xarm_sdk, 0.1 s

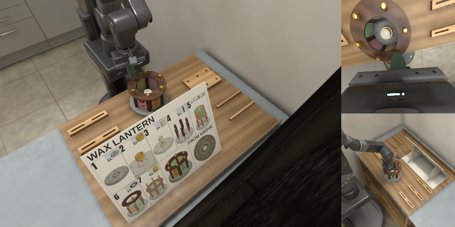R 383 -94 158, 0 0 -100, -18 -98 0, 0. Base. Camera 944 -339 760, -44 35 -83, 61 79 1
arm.set_servo_cartesian([383.2, -94.3, 158.5, -180.0, -0.1, -10.3])
arm.set_gripper_position(0)
base.move(0.0, 0.0, 0.0)

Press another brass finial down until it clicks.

arm.set_servo_cartesian([382.2, -94.2, 145.1, -179.9, -0.1, -10.4])
